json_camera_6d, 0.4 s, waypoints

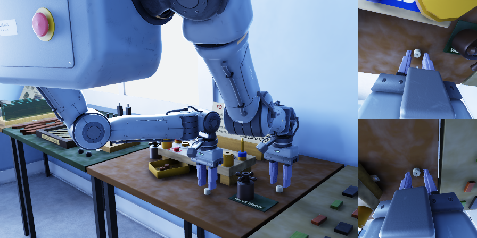R 326 200 1108, 4 97 22, 70 13 -70, 34. L 92 209 1112, 3 97 23, 70 14 -70, 32. Base. Camera 496, -4 -97 -23
{"right": {"position": [0.326, 0.200, 1.108], "rotation": [0.709, -0.183, 0.681, 0.704, 0.133, -0.698], "gripper": 0.034}, "left": {"position": [0.092, 0.209, 1.112], "rotation": [0.712, -0.181, 0.678, 0.702, 0.140, -0.699], "gripper": 0.032}, "base": [0.000, 0.000, 0.000]}

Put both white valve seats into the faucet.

{"right": {"position": [0.326, 0.216, 1.113], "rotation": [0.708, -0.184, 0.682, 0.705, 0.132, -0.697], "gripper": 0.034}, "left": {"position": [0.092, 0.224, 1.116], "rotation": [0.712, -0.182, 0.678, 0.701, 0.139, -0.700], "gripper": 0.032}, "base": [0.000, 0.000, 0.000]}
